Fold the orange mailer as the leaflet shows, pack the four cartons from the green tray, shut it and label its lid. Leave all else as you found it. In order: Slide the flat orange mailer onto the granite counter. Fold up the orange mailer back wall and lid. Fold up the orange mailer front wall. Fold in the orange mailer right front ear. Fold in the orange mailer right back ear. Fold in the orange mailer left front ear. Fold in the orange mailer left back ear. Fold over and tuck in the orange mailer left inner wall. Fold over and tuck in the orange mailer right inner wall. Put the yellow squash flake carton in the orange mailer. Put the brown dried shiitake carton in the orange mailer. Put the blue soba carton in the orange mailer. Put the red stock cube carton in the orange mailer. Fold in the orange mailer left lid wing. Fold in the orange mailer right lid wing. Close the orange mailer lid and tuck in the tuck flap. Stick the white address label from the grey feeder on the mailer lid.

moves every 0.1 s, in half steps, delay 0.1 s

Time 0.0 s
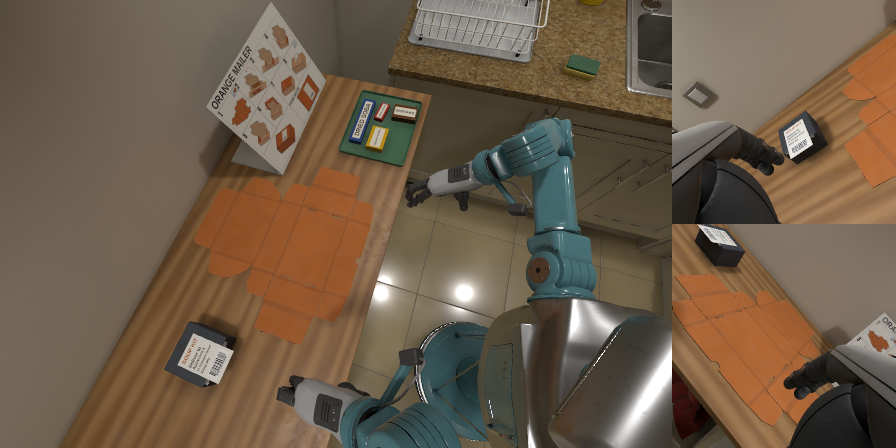C568 R544662325500600500401500515096t515488623i521606624m504606625e611658360 L485640234500600500599500485096t515512623i521394624m504394625e525621165

hold
R500496500 L500496500
R503488500e506486500 L503486500e496500504
R503476500e511472497 L504474498e493496507
R503466500e517458497 L504466498e495488509
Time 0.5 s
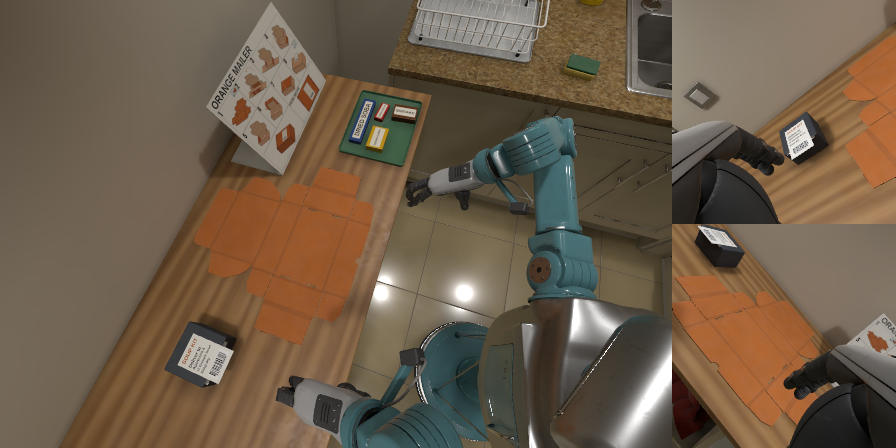C568 R544660325500600500401500515096t515488623i521606624m504606625e612657360 L485638234500600500599500485096t515512623i521394624m504394625e525621165

R501458499e521444495 L503458500e500478511
R501448499e524432492 L501448501e506470514
R503444500501500501500e527428489 L500444500500500503500e507468515
R500454500e524438492 L500454500e507470510
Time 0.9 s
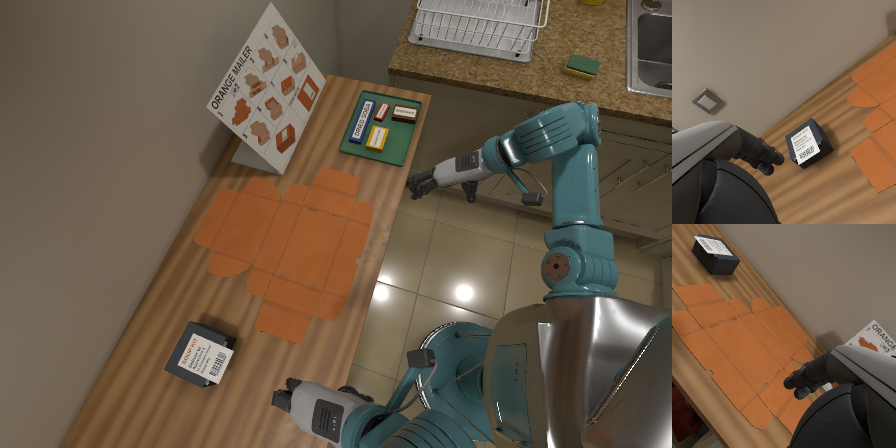C568 R545651325500600500401500515096t515488623i521606624m504606625e616645359 L486628233500600500599500485096t515512623i521394624m504394625e525617167

R500460500499500501500e520446494 L500460500500500500500e506470508
R500456500e520440494 L500456500e507466510
R500452500e518436493 L500454500e510462510
R500458500e515440493 L500458500e509466508
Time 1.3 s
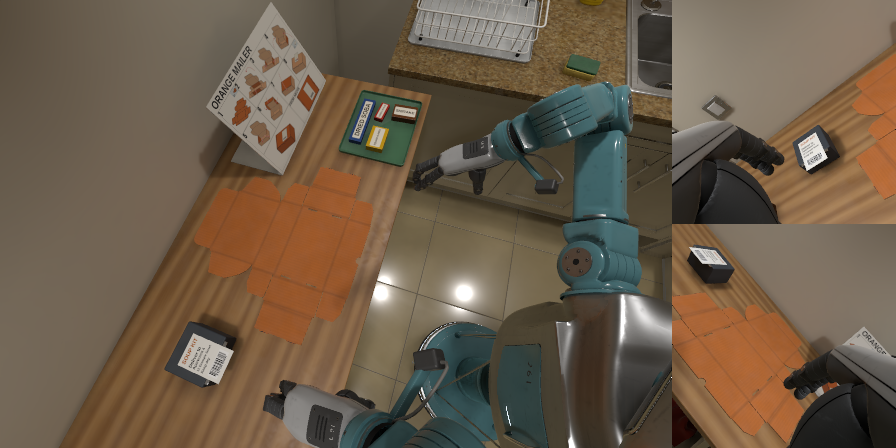C568 R545641325499600500401499515096t515488623i521606624m504606625e621632357 L486618233499600500599501485096t515512623i521394624m504394625e527610170

R499460501e514442494 L499460501e509466508
R499456501e515440493 L497458500e509464508
R499458499e513442493 L500458500e507466507
R501460499e513444493 L500460500e507466507
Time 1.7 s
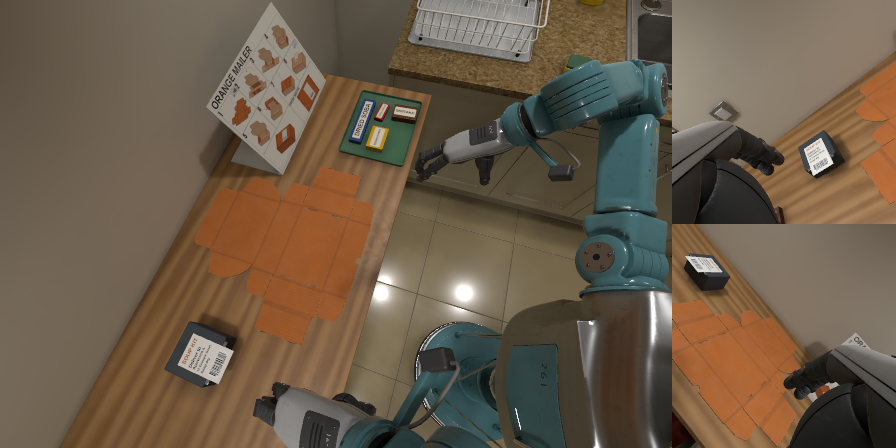C568 R545633325499600500401499515096t515488623i521606624m504606625e624619355 L486610234500600500599500485096t515512623i521394624m504394625e529602171

R500458500e513442493 L499458501e509464508
R499458501e511442494 L499458501e507466510
R499456501500500500500e510442493 L500458500e506466508
R499458499e510442493 L499458499e507466510
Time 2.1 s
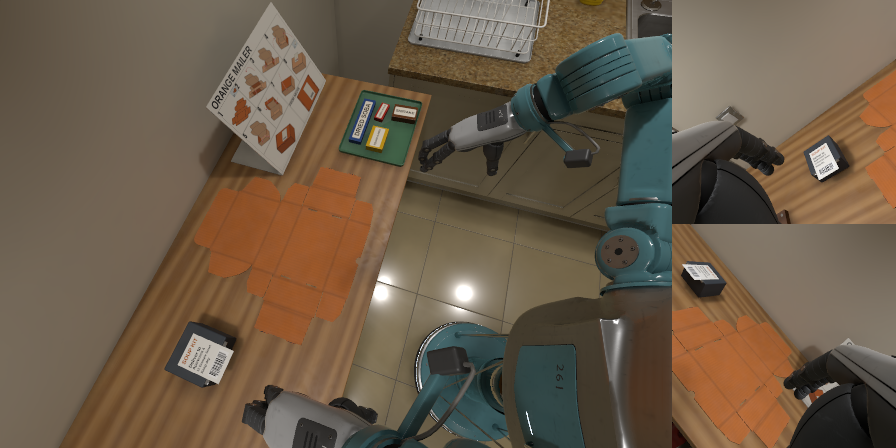C568 R545623325499600500401499515096t515488623i521606624m504606625e627607354 L486600234499600500599501485096t515512623i521394624m504394625e530595173

R499462499e508446494 L499462499e506468508
R499462501e508446494 L499462501e506468508
R499458501e508444494 L499460501e506466511
R500462500500500500500e507448496 L497464500e504470510
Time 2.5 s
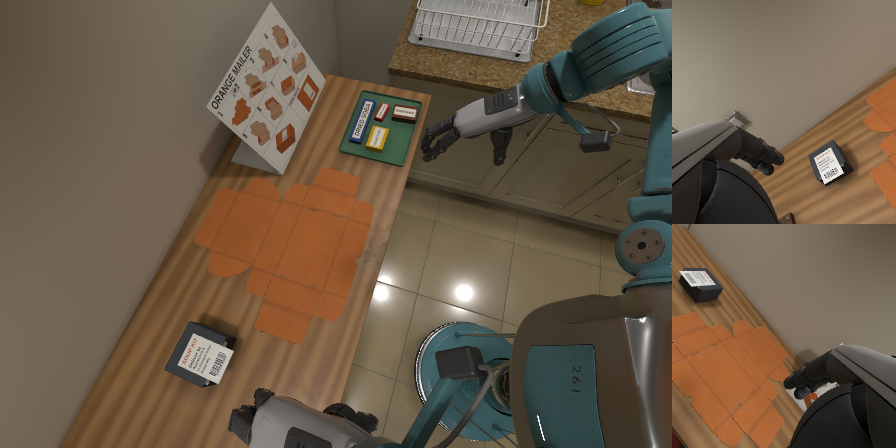C568 R544614325500600500401500515096t515488623i521606624m504606625e629595352 L486592234499600500599501485096t515512623i521394624m504394625e532588175

R499474499e504456498 L499474499e499478507
R497484500e504470498 L497486500e496492507
L499496501500500500500e496502510
hold
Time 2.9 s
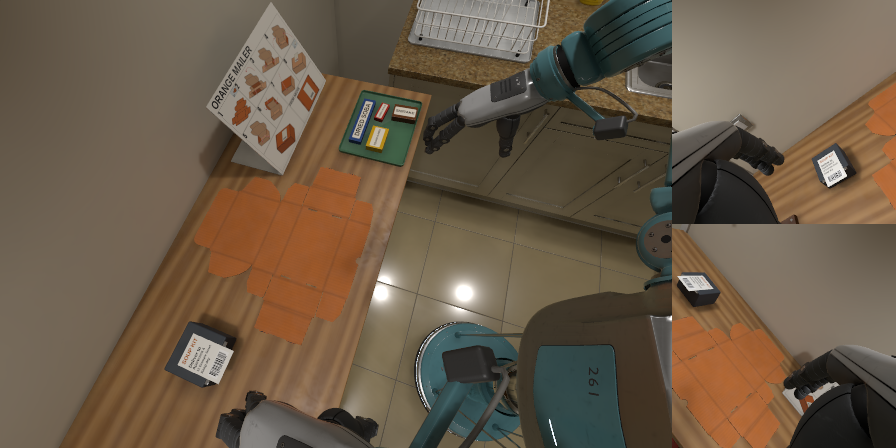C568 R544610325500600500401500515096t515488623i521606624m504606625e630586352 L485587234499600500599501485096t515512623i521394624m504394625e532584177

hold
hold
hold
hold
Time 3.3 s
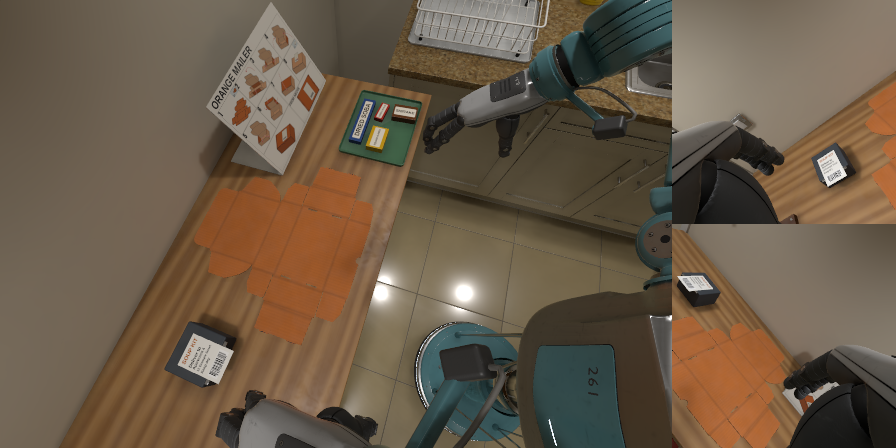C568 R544610325500600500401500515096t515488623i521606624m504606625e630585352 L485587234500600500599500485096t515512623i521394624m504394625e532585177

B502495497
B507485492
B512472485
R498504511 B517460478
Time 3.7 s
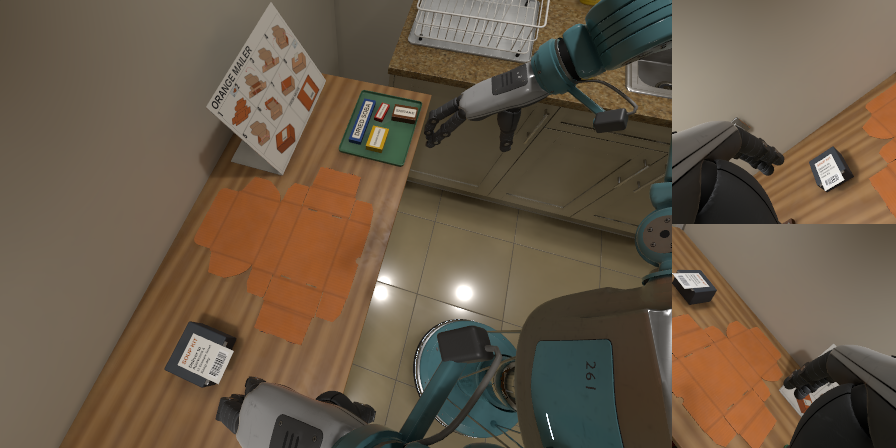C568 R545609329500600500401499517096t515488623i521606624m504606625e631585354 L485587239500600501599501483096t515512623i521394624m504394625e530584181

L499500510499500499500 B520451473
B522446471
B522445471
B521449472
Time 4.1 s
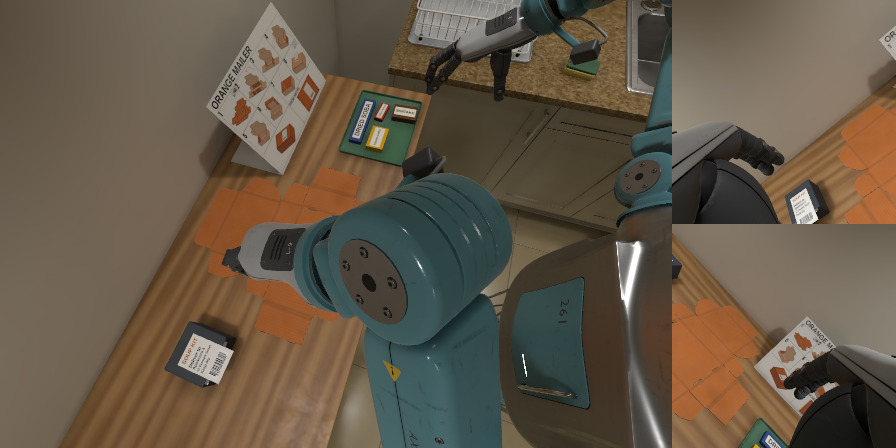C568 R548610360500600500403500525096t515488623i521606624m504606625e636586374 L481587274500600500597500475096t515512623i521394624m504394625e523584209

B518456475
B515465480
B510477487
B504490495
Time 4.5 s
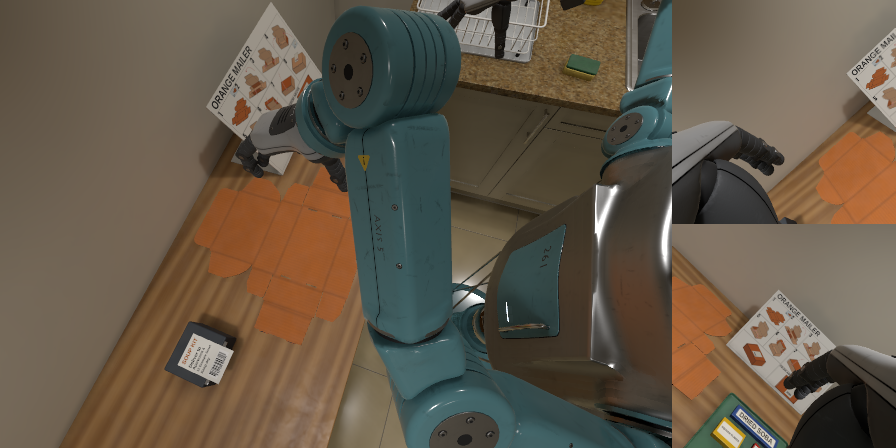C568 R554610384500600500405500531096t515488623i521606624m504606625e643586394 L481587304500600499595500469096t515512623i521394624m504394625e517584238

hold
hold
L499500497
hold
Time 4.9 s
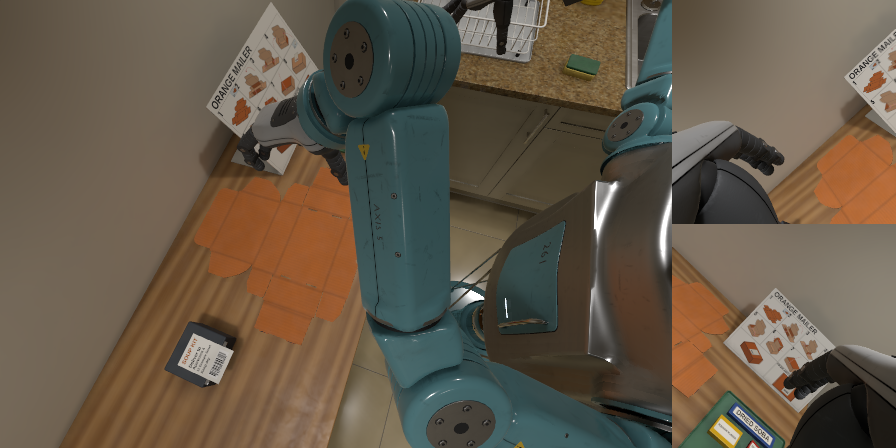C568 R554609384500600500405500532096t515488623i521606624m504606625e644586396 L481587304500600500595500468096t515512623i521394624m504394625e517584242

hold
hold
hold
E507502
